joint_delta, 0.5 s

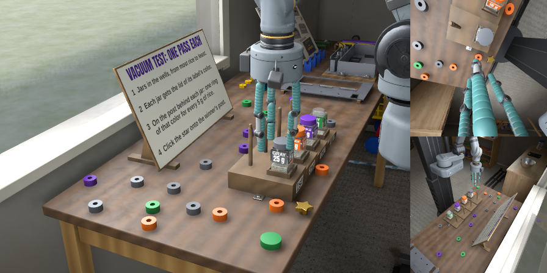R joints -69 83 18 135 -8 31 7, 369 83 168, 0 0 -100, -48 -88 0, 53. Torso joints 776. Base. Camera 71 939 590, 43 -80 -42, -89 -46 -4

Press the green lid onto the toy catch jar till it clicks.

R319530658484536337793500 T502 B500500500
